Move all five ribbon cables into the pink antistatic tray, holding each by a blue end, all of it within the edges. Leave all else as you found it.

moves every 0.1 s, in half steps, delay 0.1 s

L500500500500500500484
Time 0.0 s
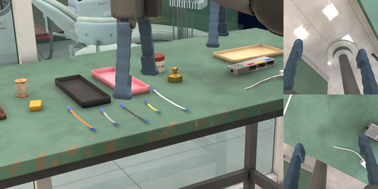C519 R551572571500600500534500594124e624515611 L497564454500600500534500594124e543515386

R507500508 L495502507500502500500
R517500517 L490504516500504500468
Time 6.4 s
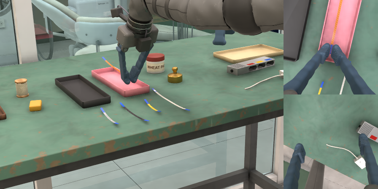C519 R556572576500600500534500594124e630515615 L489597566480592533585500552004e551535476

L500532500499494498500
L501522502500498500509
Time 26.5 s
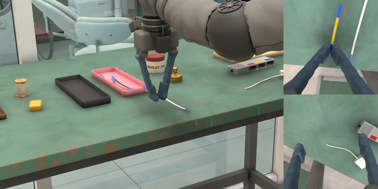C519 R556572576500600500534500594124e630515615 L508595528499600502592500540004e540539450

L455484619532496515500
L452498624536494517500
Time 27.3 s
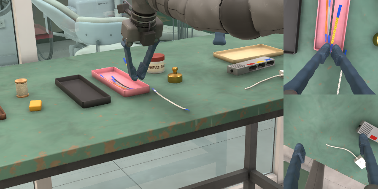C519 R556572576500600500534500594124e630515615 L494594564486594531590499544004e549536474

hold
hold
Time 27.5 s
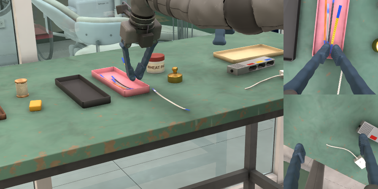C519 R556572576500600500534500594124e630515615 L493595567485593533590499543004e552535477

hold
hold
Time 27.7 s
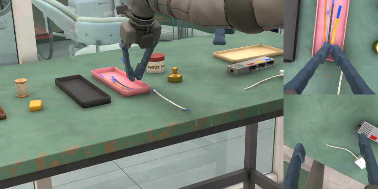C519 R556572576500600500534500594124e630515615 L493595567484593533590500543004e552535478

L500508500501498502500
L500516500
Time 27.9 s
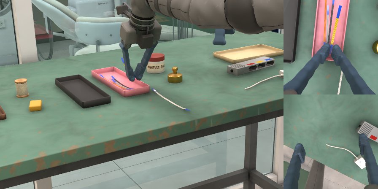C519 R556572576500600500534500594124e630515615 L493595567484593533590500543004e552535478

L500524500500498500500
L499528498500498500500
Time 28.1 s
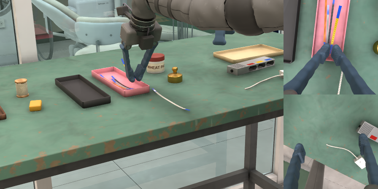C519 R556572576500600500534500594124e630515615 L493596567483593534590500544004e552536477

L500524500
L500518500500498500508
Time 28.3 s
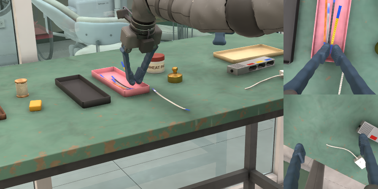C519 R556572576500600500534500594124e630515615 L493598567483593533590500545004e552536478

hold
hold
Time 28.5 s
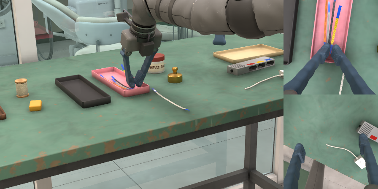C519 R556572576500600500534500594124e630515615 L493600567483593533589500545004e553537478

L499502498
hold
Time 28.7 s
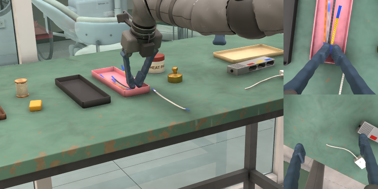C519 R556572576500600500534500594124e630515615 L493601567483593533589500545009e553537478

hold
hold
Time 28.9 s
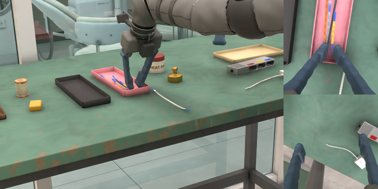C519 R556572576500600500534500594124e630515615 L493601567483593533589500545012e553537478

hold
hold
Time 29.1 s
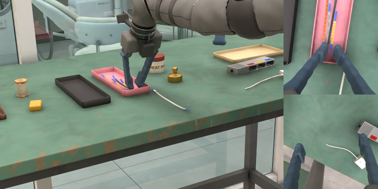C519 R556572576500600500534500594124e630515615 L493601567483593533589500545012e553537478

hold
hold
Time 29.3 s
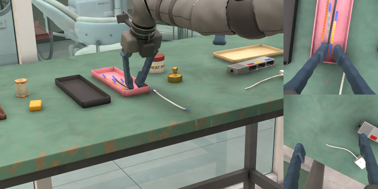C519 R556572576500600500534500594124e630515615 L493601567483593533589500545012e553537478

L500486500
L503470497
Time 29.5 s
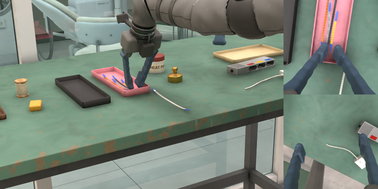C519 R556572576500600500534500594124e630515615 L493601567483593533589500545012e553537478

L517454480496500498500
L534448457493500495513e461504434
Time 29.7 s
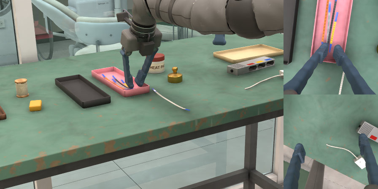C519 R556572576500600500534500594124e630515615 L493599567483593533589500545012e552537477

L557454429486500493500e453510413
L574468406480502489500
